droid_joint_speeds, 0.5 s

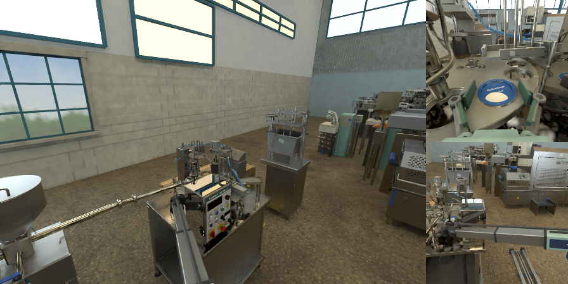R joints 27 79 283 283 -94 -69 -79, 922 -690 1011, -10 -99 -1, -99 10 0, 82. Torso joints 715. Base. Camera 20 104 1751, 68 -68 -28, -71 -71 0

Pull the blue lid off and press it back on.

[-0.01, 0.05, -0.014, -0.014, 0.03, -0.01, -0.06, 0.14, 0.001, 0.000, 0.000, 0.000]
